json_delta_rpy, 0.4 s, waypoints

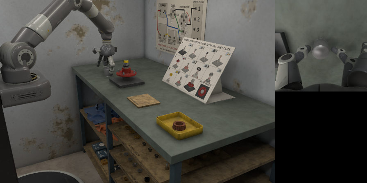R 629 337 38, 0 0 -100, 6 100 0, 66, tips 0 -46 175, 30 125 157, 0 44 178, -30 123 159. Base. Camera -48 -1168 484, 48 80 -35, 85 -52 -1

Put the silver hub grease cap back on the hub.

{"arm": {"position": {"x": 0.0, "y": 0.1, "z": 0.1}, "grip": 0.33, "thumb": {"thumb_x": 0.0, "thumb_y": 6.1, "thumb_z": 0.6}, "index": {"index_x": 0.0, "index_y": 0.3, "index_z": -0.3}, "middle": {"middle_x": 0.0, "middle_y": -9.1, "middle_z": 0.1}, "ring": {"ring_x": 0.0, "ring_y": 2.3, "ring_z": -1.9}}}
